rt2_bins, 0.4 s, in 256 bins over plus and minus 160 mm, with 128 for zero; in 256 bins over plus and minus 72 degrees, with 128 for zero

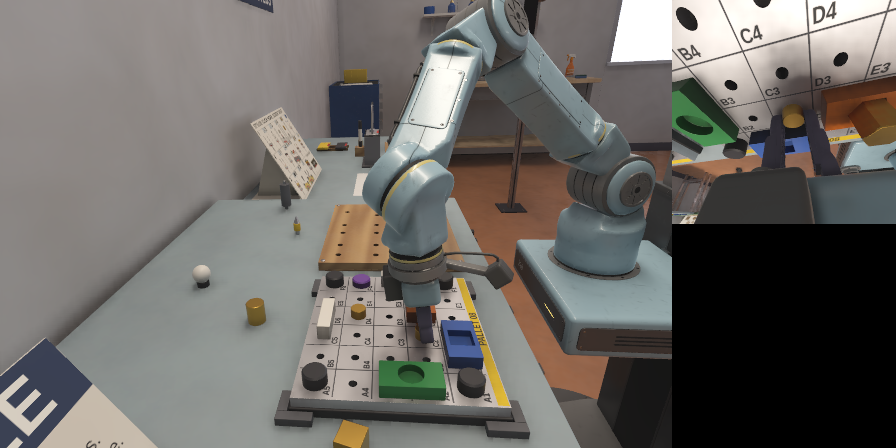R 439 379 26, -14 0 -99, 0 -100 0, 20. Base. Camera 489 820 359, 13 -92 -38, -99 -12 -5

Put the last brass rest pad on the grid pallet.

0 128 128 128 128 128 128 131 128 128 128
